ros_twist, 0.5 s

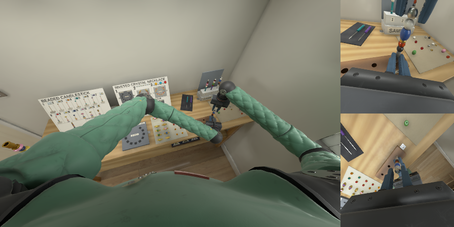R 612 -357 173, 0 0 -100, -41 -91 0, 21. L 604 -355 73, 92 -20 -34, -21 -98 0, 10. Base. Camera 134 -11 848, 56 -2 -83, -4 -100 0

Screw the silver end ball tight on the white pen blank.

right_twist: {linear: {x: 0.001, y: 0.000, z: 0.000}, angular: {x: 0.01, y: 0.00, z: 1.92}}
right_gripper: {position: 0.021}
left_twist: {linear: {x: 0.000, y: 0.000, z: 0.000}, angular: {x: 0.00, y: 0.00, z: 0.00}}
left_gripper: {position: 0.000}
cmd_vel: {linear: {x: 0.000, y: 0.000}, angular: {z: 0.000}}
